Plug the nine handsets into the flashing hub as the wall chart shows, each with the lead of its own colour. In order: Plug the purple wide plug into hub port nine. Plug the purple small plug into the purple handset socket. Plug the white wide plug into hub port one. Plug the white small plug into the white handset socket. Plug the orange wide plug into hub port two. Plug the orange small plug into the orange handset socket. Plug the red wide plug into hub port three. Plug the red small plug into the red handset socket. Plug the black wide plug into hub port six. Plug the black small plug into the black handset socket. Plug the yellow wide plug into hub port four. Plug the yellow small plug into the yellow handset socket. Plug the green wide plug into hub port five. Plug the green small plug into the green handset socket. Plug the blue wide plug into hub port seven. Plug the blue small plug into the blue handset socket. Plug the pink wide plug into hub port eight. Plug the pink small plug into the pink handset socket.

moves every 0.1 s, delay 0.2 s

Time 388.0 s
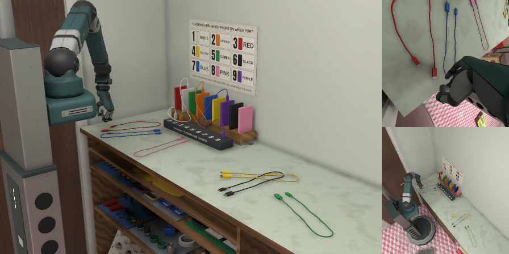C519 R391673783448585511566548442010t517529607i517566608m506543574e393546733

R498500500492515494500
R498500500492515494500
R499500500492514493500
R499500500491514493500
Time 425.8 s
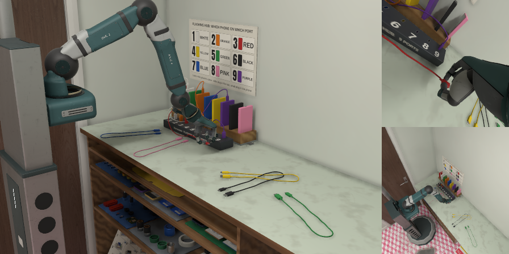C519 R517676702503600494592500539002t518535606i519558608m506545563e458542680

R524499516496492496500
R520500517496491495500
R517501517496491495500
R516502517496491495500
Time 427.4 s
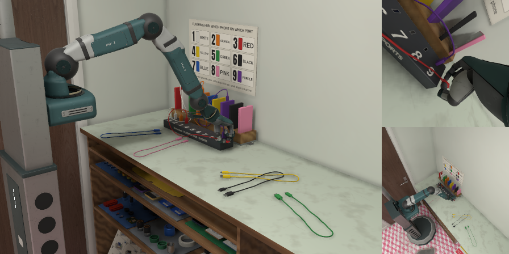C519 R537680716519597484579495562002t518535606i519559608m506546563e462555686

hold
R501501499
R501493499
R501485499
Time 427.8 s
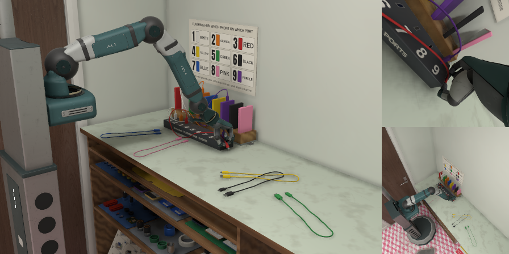C519 R537684716519597484579495562002t518535606i519558607m506546563e463558686

R500480499
R500480499
R500488500
hold
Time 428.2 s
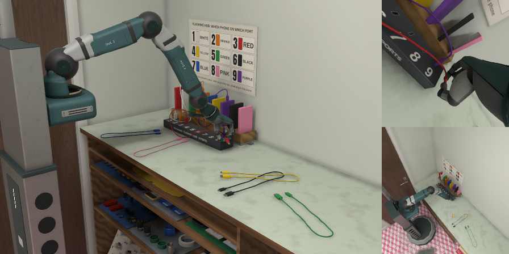C519 R537677715519597484579495562002t518535606i519558607m506546563e462554686

R500500500500500501500
hold
hold
R493486501501501500500t501508497i501492496
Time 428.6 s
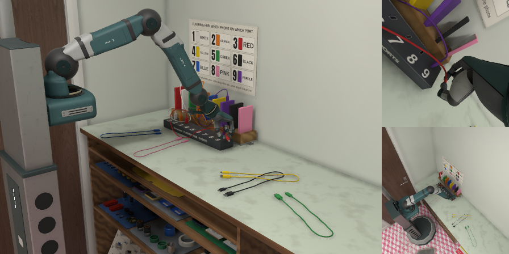C519 R537675715518597484579495561002t518535606i519558607m506546563e461551685

R484472502503502501500t501511494i502489493
R476462506504502501500t501512494
R472461512504501502500i502488493
R470468522505500502500
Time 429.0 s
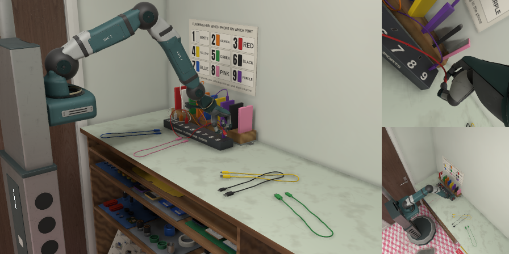C519 R531665717518598487580493560001t518535606i521558607m506546563e456541685

R468476532505499503500
R468484539505498503500
R468488543505497503500
R468491544505497503500t504511495i494490493
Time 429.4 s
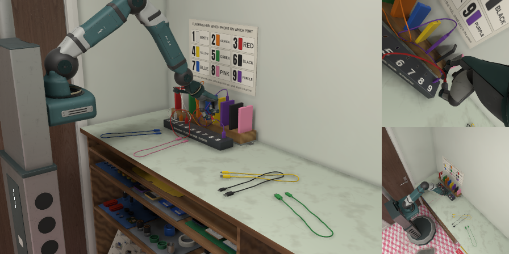C519 R519655727515599494580492560000t516536605i527556607m506546563e449532687

R468491545506497504500
R468491544505497504500t505511495i494489492
R468491545505496504500
R468491545505496503500
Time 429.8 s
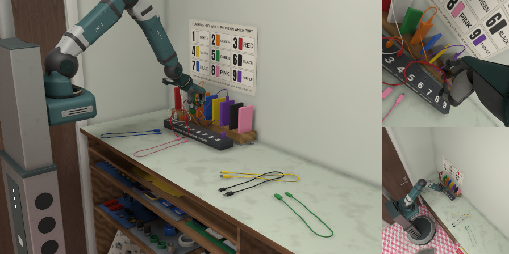C519 R504650747510600503577491563000t516537605i526556607m506546563e439527695

R468491544505497504500
R467490544505497504500t504513493i500488492
R467490544505497504500
R467491544505497504500
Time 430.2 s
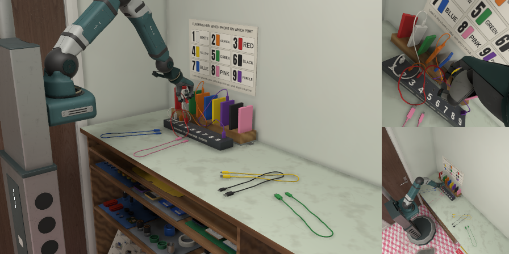C519 R492647764505599509575491566001t518535607i521557608m506546563e434526700

R468491545505497505500i502489493
R467491544504497505500
R467491544504497505500
R468491544504498505500
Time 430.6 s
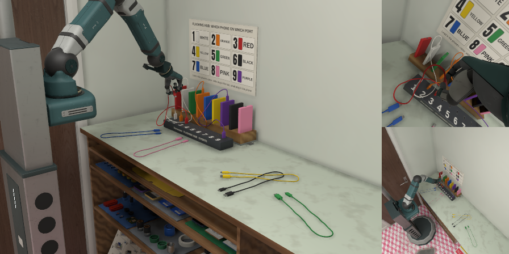C519 R476642785497599516572491569002t520534607i518557607m506546563e426526708

R472491546504499505500
R486491548504500505500
R501492550504502505500
R516494548503504504500
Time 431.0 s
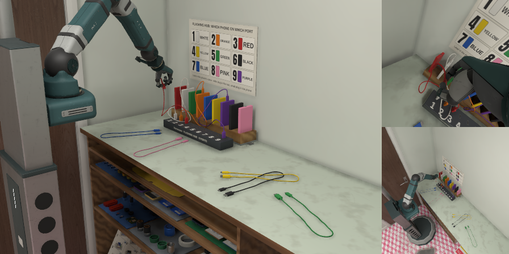C519 R466639802490597521571492570002t520534607i518557607m506546563e421528713

R527496545503505504500
R532497541503506503500
R533499538503505502500
R530505532502504501500
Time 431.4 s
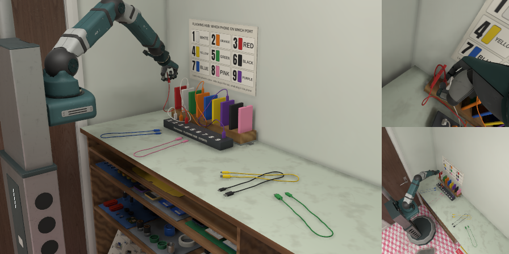C519 R473637822485596525576495565002t520534607i518557607m506546563e424540721

R526511526502503501500
R521516517
R516518510501502500500
R509512504501501500500
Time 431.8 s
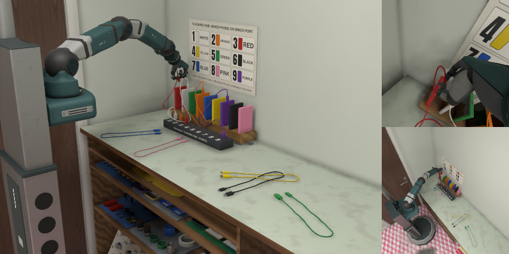C519 R484639836484595527579496561002t520534607i519557607m506546563e429561728

R504504501
R501499500501500499500
R501500499
Rt500514492
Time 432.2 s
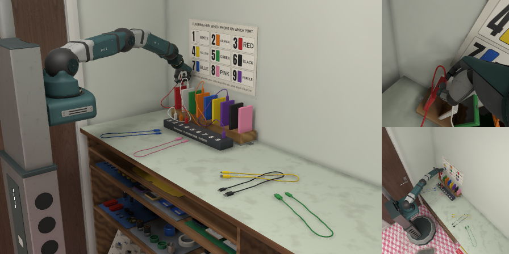C519 R487643837484595528580495560002t520534607i519557607m506546563e431573729

hold
hold
hold
R495500506501500501500
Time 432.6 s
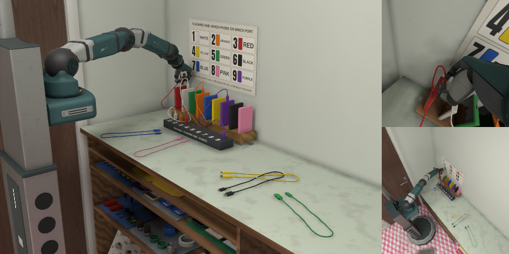C519 R487643837484595529580495560002t519534607i519557607m506546563e431572729

R490501511
R490503510501500501500
R494504506
R497504502501500500500
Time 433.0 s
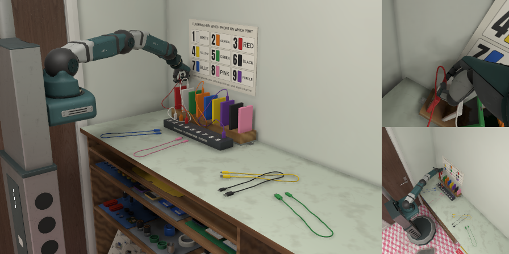C519 R484644841483594530580495560002t519534607i519557607m506546563e430576730

R500503501
R502502501
R503503500
R503502498
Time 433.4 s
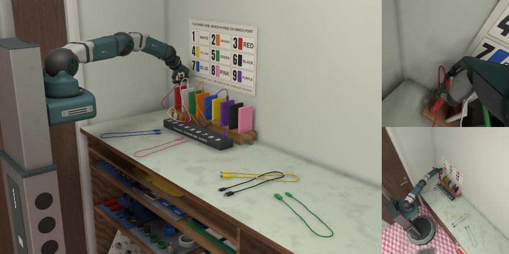C519 R484645841483594530580495560002t519534607i519558607m506546563e430578731

R503502496499500500500
R504502495
R504502495
hold
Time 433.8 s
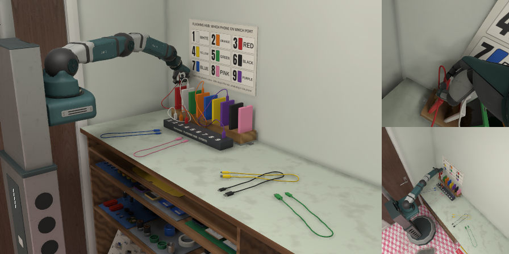C519 R485645841483594530580495560002t520535607i519558607m506546563e430578730

hold
hold
R501503498t498512494i502490494
R502504498t498511495i502491495
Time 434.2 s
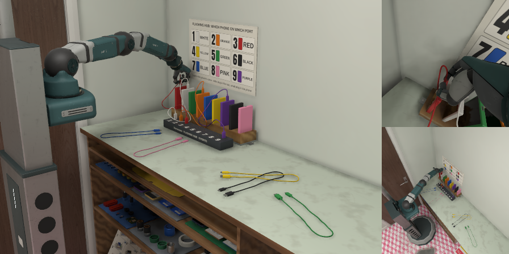C519 R486645840484594530580495560002t520535607i519558607m506546563e430577730

R502504498499500500500t498510495
R502504498
Rt499509495i501492495
R502504498t499509496
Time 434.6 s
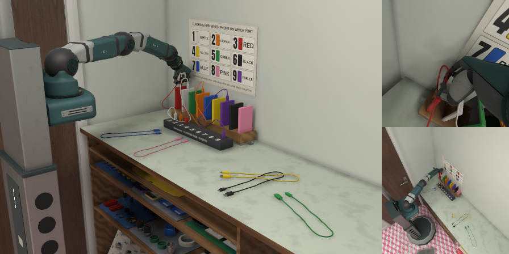C519 R486645839484594529580495560002t519534607i519558607m506546563e430577730

R501504499500500500500i501493496
R500504500i501493496
R500504502
R499505502
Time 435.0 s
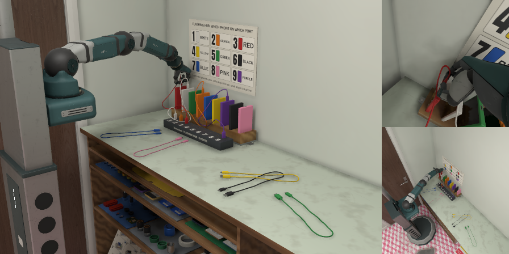C519 R486645839484594529580495560002t519534606i520558607m506546563e431576730

hold
hold
hold
R500505500499499500500t500513493i501489494m500499500
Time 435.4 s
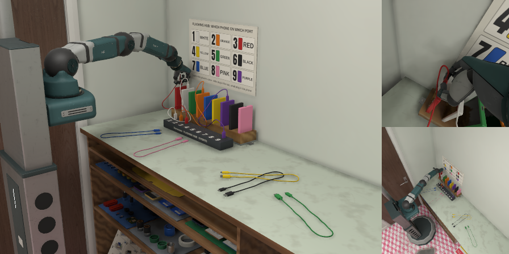C519 R486645839484594530580494560002t518534606i519558607m506546563e430577730

R501505499498498499500t501517491i502486492
hold
R501506498
hold
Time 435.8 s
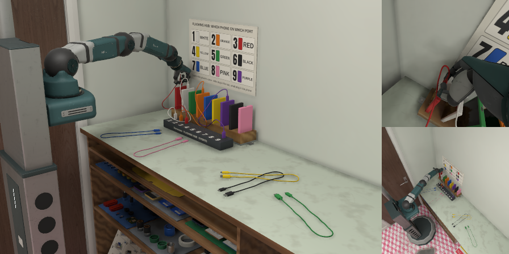C519 R486645839485595528579494562002t519534607i519558607m506545563e430577730

R501507498
hold
R501508498
hold
